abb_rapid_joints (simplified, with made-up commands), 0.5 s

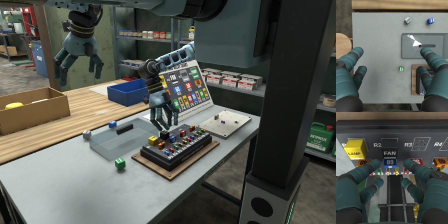R joints 58 9 -95 84 -98 84 -14, 291 30 119, -41 -3 -91, 1 -100 2, 36, tips 19 -26 131, 19 26 131, -19 24 131, -19 -23 131. L joints 109 86 -112 138 -112 72 -35, 423 288 338, 43 0 -90, -1 -100 0, 91, tips 19 54 131, 19 -54 131, -19 -54 131, -19 54 131. Torso joints 860. Base. Camera -220 600 491, 62 -69 -38, -74 -67 0
T_ROB_R: MoveAbsJ [58.0,9.0,-95.2,83.8,-97.7,84.2,-14.4], v10, fine, tool0;
T_ROB_R: g_MoveTo 35.6;
T_ROB_R: Set_thumb [18.9,-25.7,130.9];
T_ROB_R: Set_index [18.6,26.0,131.0];
T_ROB_R: Set_middle [-18.6,23.5,130.8];
T_ROB_R: Set_ring [-18.6,-23.4,130.6];
T_ROB_L: MoveAbsJ [109.1,86.1,-111.6,138.2,-111.7,72.0,-34.9], v10, fine, tool0;
T_ROB_L: g_MoveTo 91.5;
T_ROB_L: Set_thumb [18.6,53.5,131.3];
T_ROB_L: Set_index [18.6,-54.2,131.4];
T_ROB_L: Set_middle [-18.6,-54.2,131.4];
T_ROB_L: Set_ring [-18.6,54.2,131.4];
Set_torso [860.3];
Set_base [0.0,0.0,0.0];

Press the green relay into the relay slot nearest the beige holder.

T_ROB_R: MoveAbsJ [61.8,31.8,-93.5,109.4,-96.3,86.6,-12.2], v300, fine, tool0;
T_ROB_R: g_MoveTo 59.1;
T_ROB_R: Set_thumb [19.0,-37.5,130.9];
T_ROB_R: Set_index [18.6,37.5,131.0];
T_ROB_R: Set_middle [-18.6,37.6,131.2];
T_ROB_R: Set_ring [-18.6,-37.5,130.9];
T_ROB_L: MoveAbsJ [101.3,72.2,-121.2,129.9,-105.0,69.6,-34.7], v300, fine, tool0;
T_ROB_L: g_MoveTo 50.7;
T_ROB_L: Set_thumb [18.6,30.7,131.2];
T_ROB_L: Set_index [18.6,-33.7,131.3];
T_ROB_L: Set_middle [-18.6,-33.7,131.3];
T_ROB_L: Set_ring [-18.6,33.7,131.3];
Set_torso [861.6];
Set_base [-0.1,-0.1,0.0];
